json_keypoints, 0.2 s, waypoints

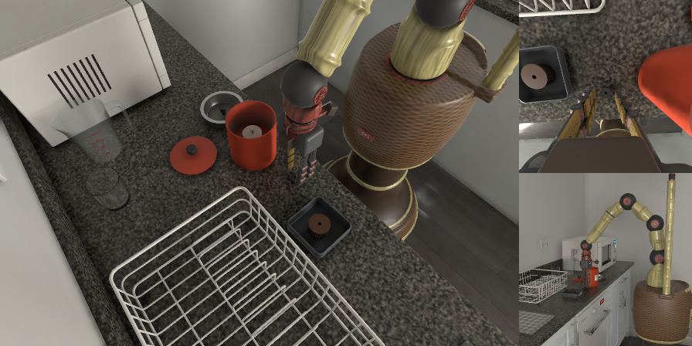R 537 16 963, -1 -1 -100, -7 -100 1, 40. Base. Camera 888 324 1666, -33 -43 -84, -75 66 -4
{"arm": {"points": [537.9, 16.5, 1082.8, 538.7, 45.6, 962.6, 534.6, -14.0, 963.0]}, "base": [0.0, 0.0, 0.000]}

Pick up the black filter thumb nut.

{"arm": {"points": [537.2, 16.9, 1081.9, 538.7, 46.0, 961.8, 535.3, -13.7, 962.1]}, "base": [0.4, -0.9, 0.000]}
